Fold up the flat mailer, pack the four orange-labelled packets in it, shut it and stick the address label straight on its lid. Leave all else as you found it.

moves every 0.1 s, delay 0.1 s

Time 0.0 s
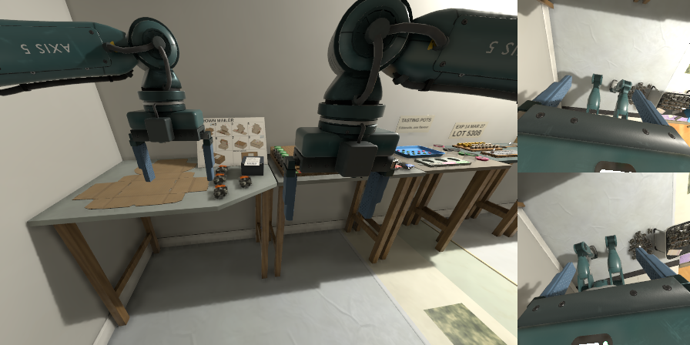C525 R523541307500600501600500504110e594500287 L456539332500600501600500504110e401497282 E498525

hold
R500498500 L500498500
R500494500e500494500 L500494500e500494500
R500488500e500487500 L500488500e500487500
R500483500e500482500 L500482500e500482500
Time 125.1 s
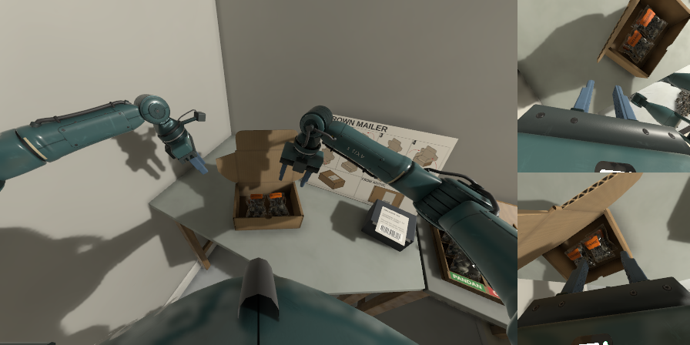C542 R524598353485598508593517468059e587566304 L453591360530595509535498406035e386542294 E500543

R528472508490530511500 L527478520498520506500
R527474511488529511500 L515487512499511504500
R524478513487529511500 L505495505500505502500
R522482516488530511500
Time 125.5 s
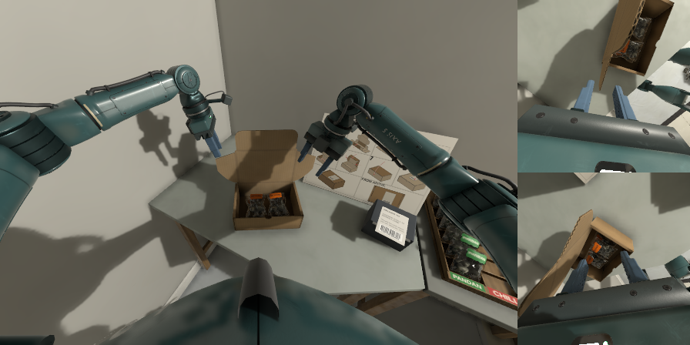C542 R536586357470595504565523428059e595563300 L463583368522597498510496401035e406536308 E500543

R518489519487529510500
R514496522485528509500
R509502529482527507500 L500501501
R506506532482525505500
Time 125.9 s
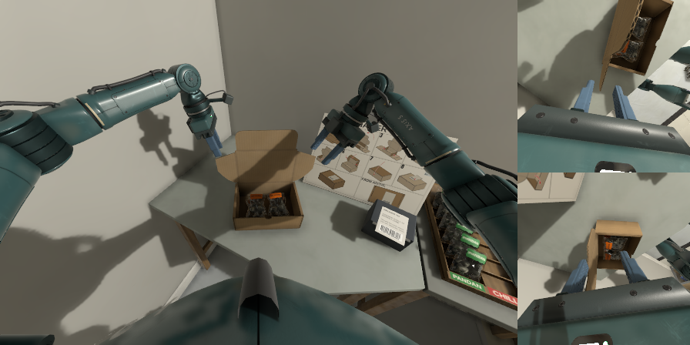C542 R544582366457590499524511404059e595561301 L463583368522597499509497400035e406536308 E500543

R502505521489515502500
R501503507
R501500501500500499500 L500499499
R500500500
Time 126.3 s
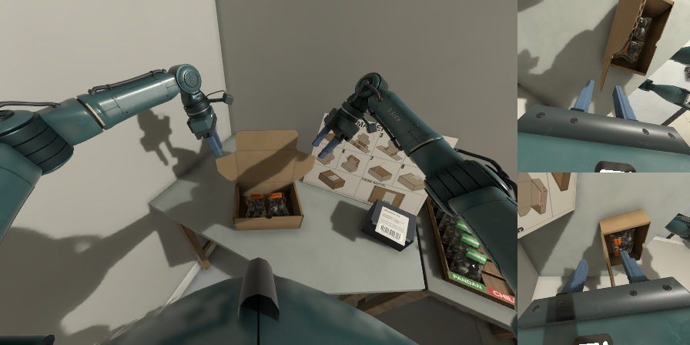C542 R545584373453588494506497400059e588557306 L463583368522597499509497400035e407536308 E500543

hold
hold
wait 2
L500499500
hold
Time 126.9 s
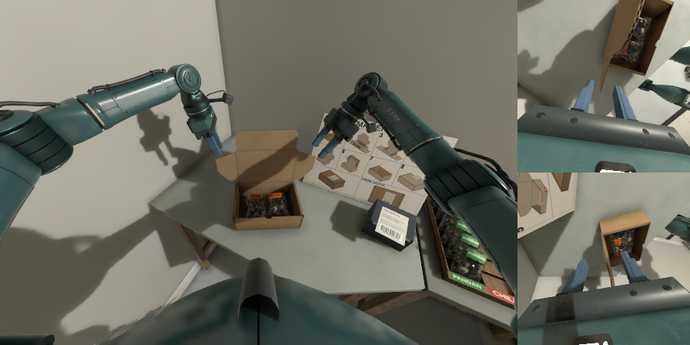C542 R545584373454588494506497400059e588557306 L463583368522597499509497400035e407536308 E500543

hold
hold
R494510499500501500475 L502512500
R489520497501503500500e500518495 L505524500501501500500
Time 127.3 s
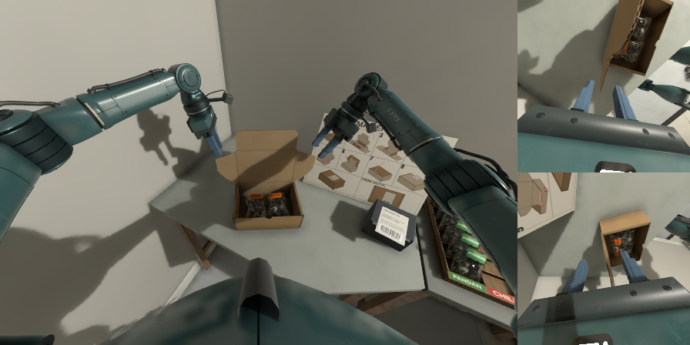C542 R545584373454588495506497400059e588557306 L463583368522597499509497400035e407536308 E500543

R487525497501503500500 L506529499
R487524497501503500500 L506528499e501509500
R487524496501503500500 L506528499501500500500
R488523497501503500500 L505525499
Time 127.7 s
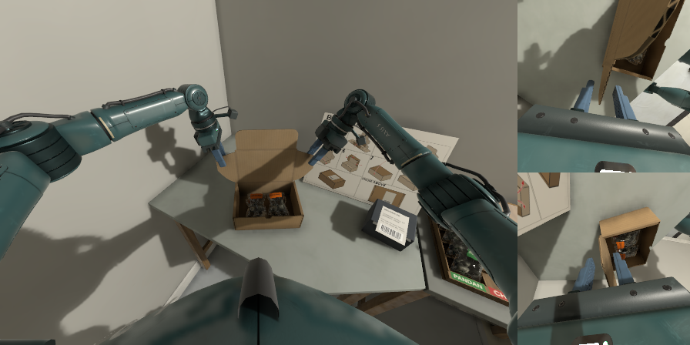C542 R539594372453588498501498400034e587564304 L466595368522597500508498400035e407540308 E500543

R493514498 L503516499501501500500
R497504499
R500500500
hold
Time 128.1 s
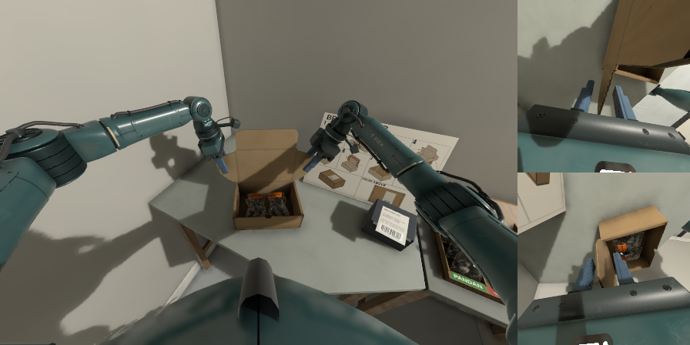C542 R536599371453588499499499400034e587568302 L467601367522597501507499400035e408543308 E500543

R500500500500500500473 L500499500500500500465
hold
L500500500
hold
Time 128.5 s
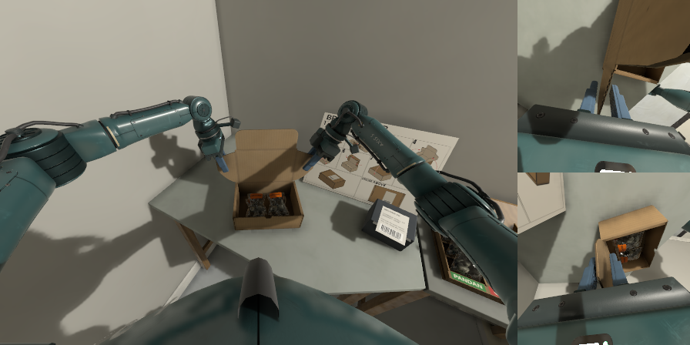C542 R536599371453588499499499400018e587568302 L467601367522597501507499400019e407543308 E500543

hold
hold
hold
hold
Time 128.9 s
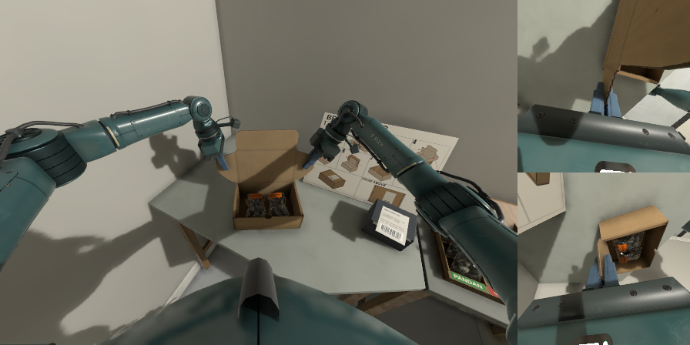C542 R536599371453588499499499400005e587568302 L467601367522597501507499400003e407543308 E500543

R500500500500503500500 L501500499500498500500
R499500496500513499500 L501500496500487500500
R498500491501524497500 L502500492500475500500
R498500489500529495500 L502500491500471500500
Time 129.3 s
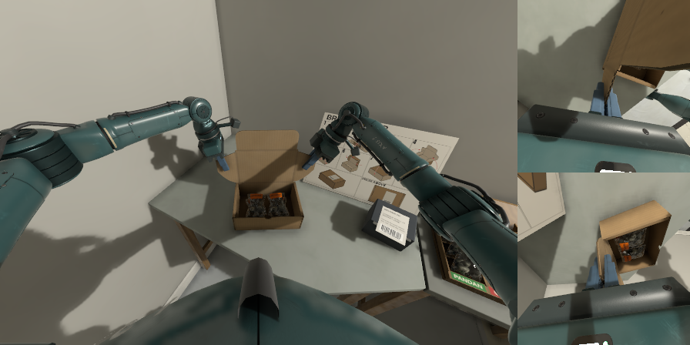C542 R536599370455589506486499401005e589569301 L467601366522597504520500402002e406543308 E500543

R497500490499530495500 L503500491500471500500
R495501491498531496500 L504501492500470500500
R494501491497531496500 L505501492500470500500e496494498
R493501493496530495500 L506501492500471500500
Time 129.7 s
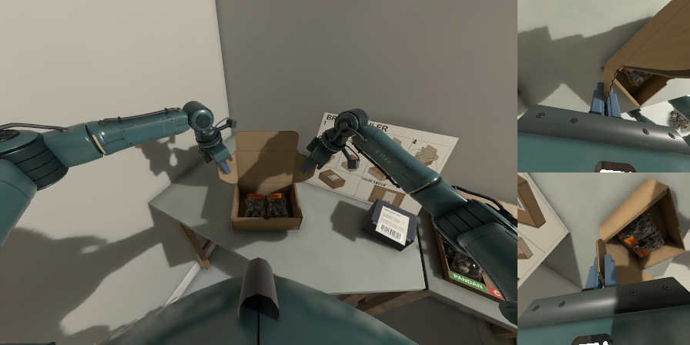C542 R535599365468592522443500418006e595572296 L469601362518597515561501421002e402542306 E500543

R492501493495530494500 L506501493501472500500
R492501494496530495500e484504506 L507502494501472499500
R492501494497530497500 L508502494501472499500
R491501495498531499500 L509502494502472499500
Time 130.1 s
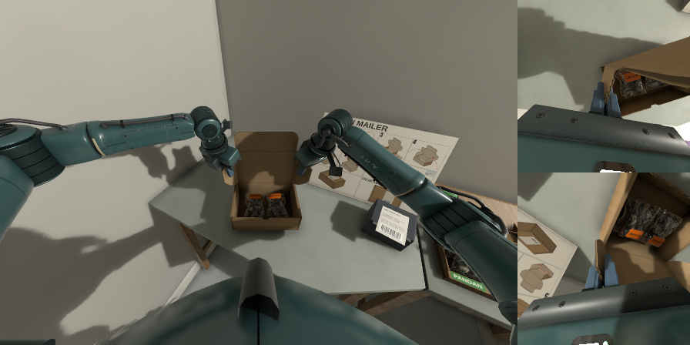C542 R532600362485595527413501451006e591574297 L471601360510597524588502453002e402541306 E500543

R490502496498531500500 L509503495503472498500
R490502496499531501500e487500507 L509503496503473497500
R490503495500530502500e494494507 L509504495505473497500
R492505492504525503500e502497501 L508507491512477497500
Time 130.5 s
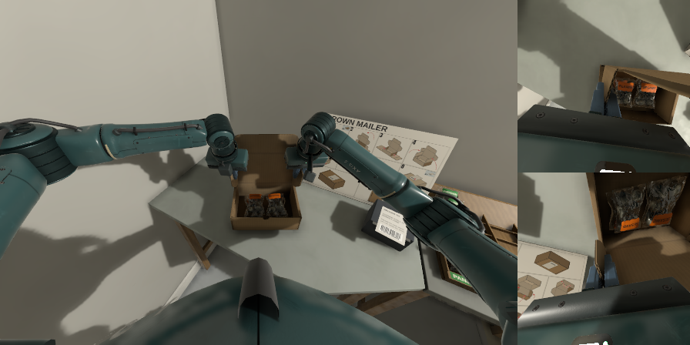C542 R528601360498595530400499495005e585576300 L475602358501595532600501493002e406541308 E500543

R495508490509517504500e508506492 L505511488518484498500
R498512487515507503500 L503515486523492499500
R501516486520499501500 L501518485527498501500
R504518486523493498500 L499521486529502503500
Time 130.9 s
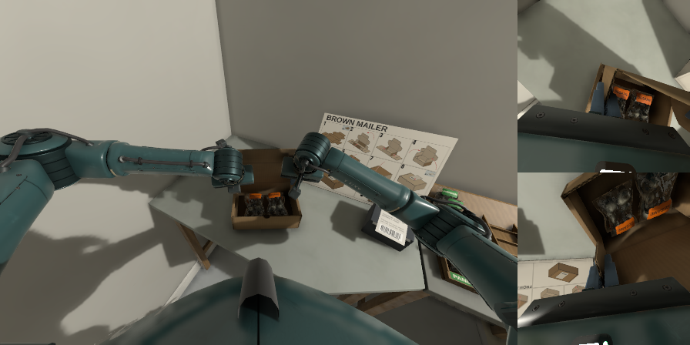C542 R526605356500589546401493514005e588578297 L477606353495580560599497513002e407544308 E500543

R504517488522489495500 L499520488526505504500
R502511493514492496500 L499513493516504503500
hold
L500502500
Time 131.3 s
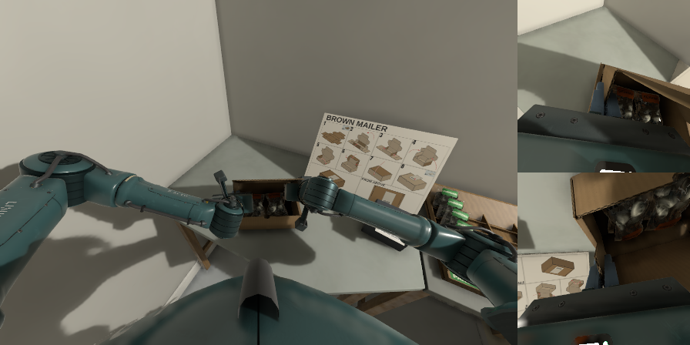C542 R528611351497574567400495501005e598582286 L477611348496557582600497507002e409554308 E500543

R500500500
hold
R500499500500500500540
R500495497499500500540
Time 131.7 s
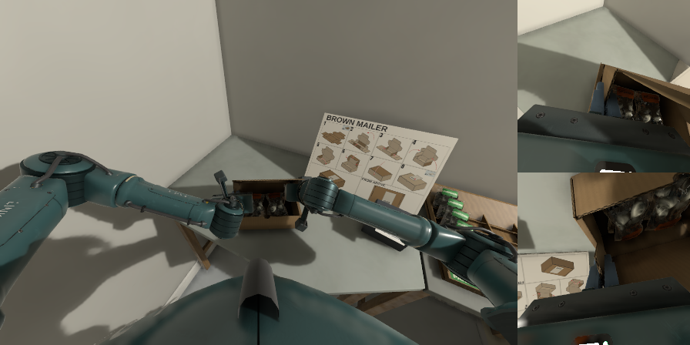C542 R528611351497574567400495501006e598582286 L477611348496557582600497507002e409554307 E500543

R501490493498499499540
R503481486497494497540
R505473481497487496540
R508477485498478495540
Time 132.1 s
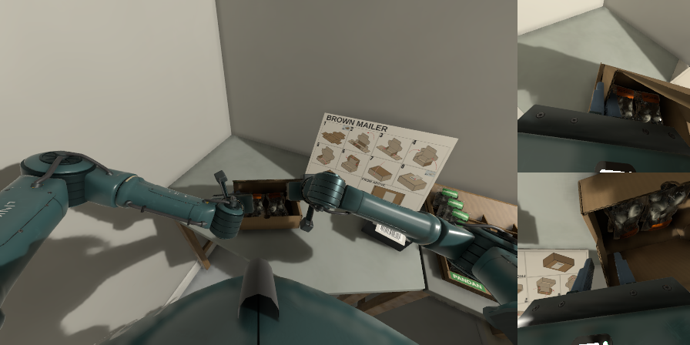C542 R528604347495576565400498494042e599580286 L477611348496557582600497507002e409554308 E500543

R510487491499471495540
R510494496500468495500
R509497498502467495500
R508498501507468495500
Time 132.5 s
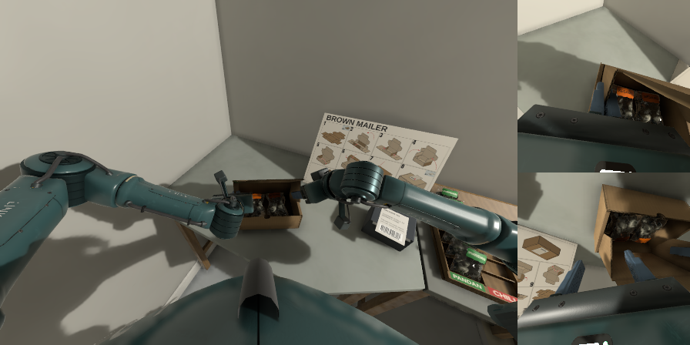C542 R532599343475578557412506453078e612570280 L477611348496557582600497507002e409554308 E500543

R507500502511469496500
R506502502511469497500
R505502503511469497500
R503502504514470497500
